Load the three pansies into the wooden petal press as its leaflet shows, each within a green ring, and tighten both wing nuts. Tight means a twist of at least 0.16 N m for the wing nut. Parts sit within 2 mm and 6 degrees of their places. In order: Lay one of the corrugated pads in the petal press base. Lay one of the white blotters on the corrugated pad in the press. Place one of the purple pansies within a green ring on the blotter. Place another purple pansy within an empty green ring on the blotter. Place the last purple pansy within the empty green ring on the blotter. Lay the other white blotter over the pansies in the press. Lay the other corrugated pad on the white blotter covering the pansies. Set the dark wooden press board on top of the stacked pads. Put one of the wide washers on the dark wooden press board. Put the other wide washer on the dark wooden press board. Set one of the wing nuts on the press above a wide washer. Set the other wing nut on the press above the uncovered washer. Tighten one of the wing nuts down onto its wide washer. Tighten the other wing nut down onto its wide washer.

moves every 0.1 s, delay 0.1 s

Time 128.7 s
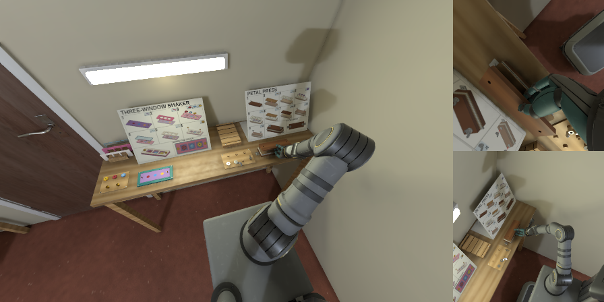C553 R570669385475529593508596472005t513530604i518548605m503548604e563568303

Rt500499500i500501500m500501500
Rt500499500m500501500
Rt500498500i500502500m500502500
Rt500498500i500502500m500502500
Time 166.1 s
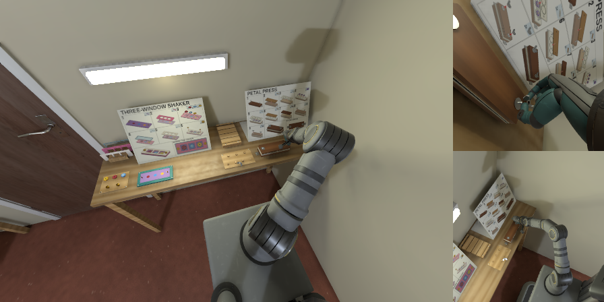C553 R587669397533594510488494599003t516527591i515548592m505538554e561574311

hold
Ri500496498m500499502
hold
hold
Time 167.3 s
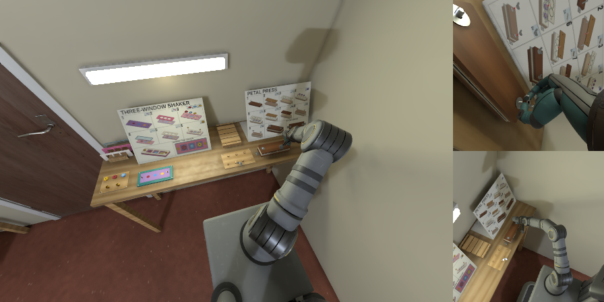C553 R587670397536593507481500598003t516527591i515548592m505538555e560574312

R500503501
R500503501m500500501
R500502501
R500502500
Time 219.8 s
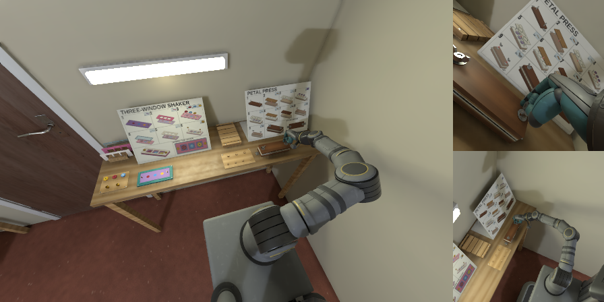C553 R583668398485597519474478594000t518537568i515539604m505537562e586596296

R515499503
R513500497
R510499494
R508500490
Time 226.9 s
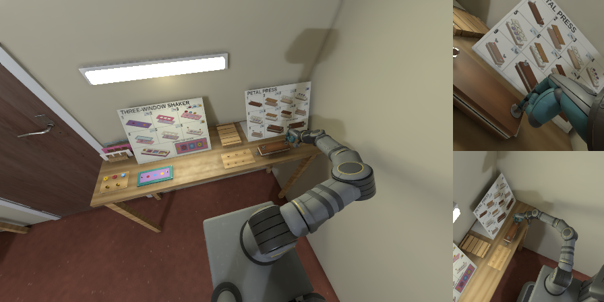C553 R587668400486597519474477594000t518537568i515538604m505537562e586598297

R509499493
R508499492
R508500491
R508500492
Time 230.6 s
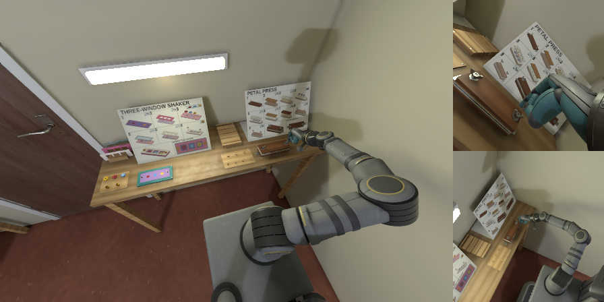C553 R579650382488595529470469590000t518536568i516535603m505537562e586582272

R488485477503498499500t500501500i499504502
hold
hold
hold
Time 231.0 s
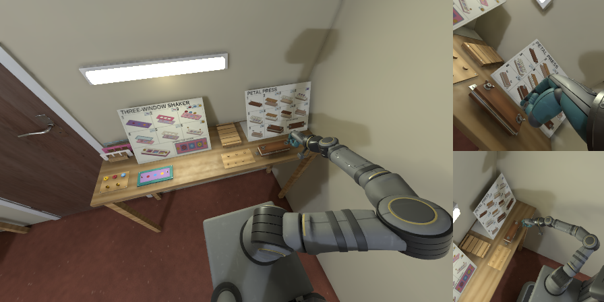C553 R576645374489594532468466588000t518537568i515539604m505537562e585580265

hold
Rt500500502i499504502m500500501
Rt499499514i499516504m500500510
Rt497485532i500533504m499508527
Rt496461534i502540500m498532539
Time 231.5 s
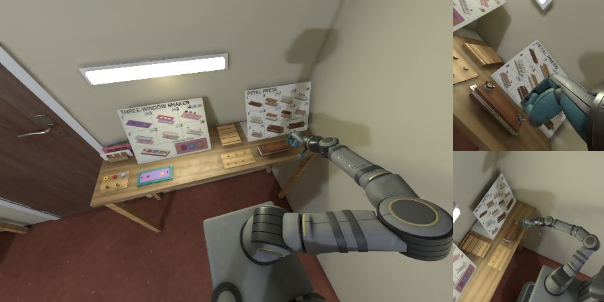C553 R576645374489594532468466588000t517537571i514544606m505536565e585580265

Rt496457523i504535497m499550532
Rt498466506m499545516
Rt499483498m500523502
Rt500493498m500510499
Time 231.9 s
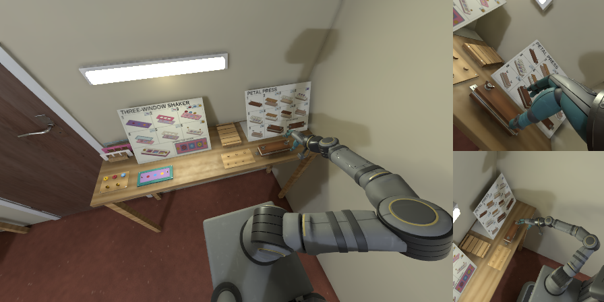C553 R576645374489594532468466588078t513494605i517585606m503584606e585580265

hold
hold
hold
hold
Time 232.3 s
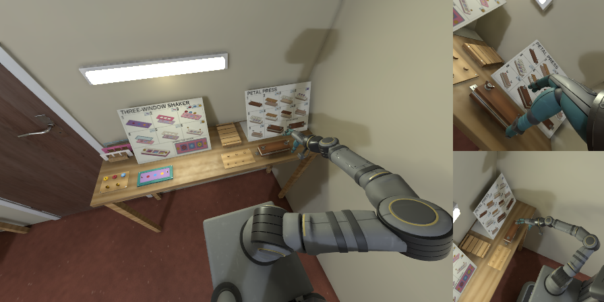C553 R576645374489594532468466588080t513490603i517587605m503589605e585580265

hold
hold
hold
hold
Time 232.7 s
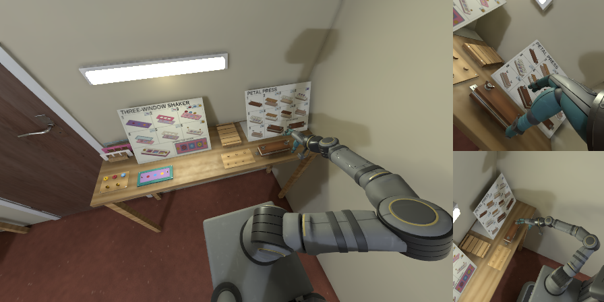C553 R576645374489594532468466588080t513490603i517587605m503589605e585580265

hold
hold
hold
hold
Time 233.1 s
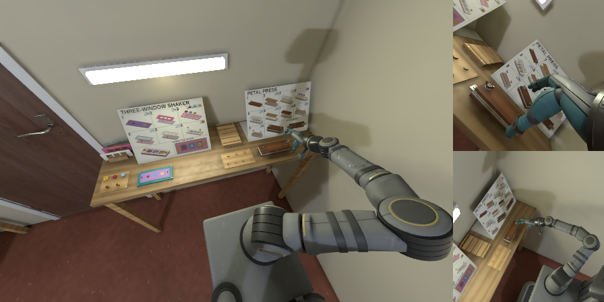C553 R576645374489594532468466588080t513490603i517587605m503589605e585580265

done
